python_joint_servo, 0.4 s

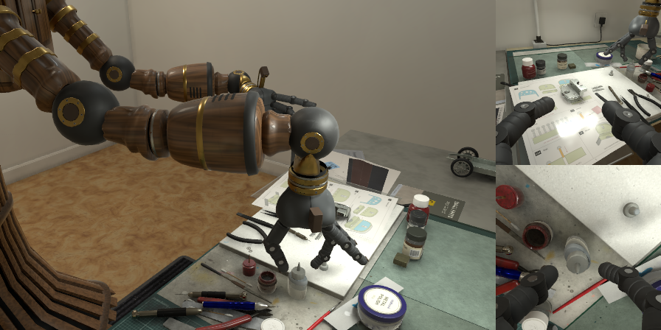R joints 43 27 47 21 -94 -18, 629 -500 796, 0 3 -100, 100 0 0, 38, tips 0 -29 145, 23 101 131, 0 27 146, -23 101 130. L joints 35 -10 55 70 -66 5, 704 -70 897, 31 -93 -18, -95 -32 0, 45, tips 0 32 145, 23 -102 129, 0 -31 147, -23 -102 129. Torso joints 729. Camera 431 -1038 1239, 17 89 -42, 98 -19 2
right.servo_j([0.752, 0.471, 0.822, 0.372, -1.641, -0.310])
right.gripper.move(0.038)
right.move_thumb(0.000, -0.029, 0.145)
right.move_index(0.023, 0.101, 0.131)
right.move_middle(0.000, 0.027, 0.146)
right.move_ring(-0.023, 0.101, 0.130)
left.servo_j([0.607, -0.170, 0.952, 1.220, -1.158, 0.081])
left.gripper.move(0.045)
left.move_thumb(0.000, 0.032, 0.145)
left.move_index(0.023, -0.102, 0.129)
left.move_middle(0.000, -0.031, 0.147)
left.move_ring(-0.023, -0.102, 0.129)
torso.move(0.729)

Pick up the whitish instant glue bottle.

right.servo_j([0.751, 0.461, 0.777, 0.365, -1.594, -0.321])
right.move_index(0.023, 0.103, 0.129)
right.move_ring(-0.023, 0.103, 0.129)
left.move_index(0.023, -0.103, 0.129)
left.move_middle(0.000, -0.031, 0.146)
left.move_ring(-0.023, -0.103, 0.129)
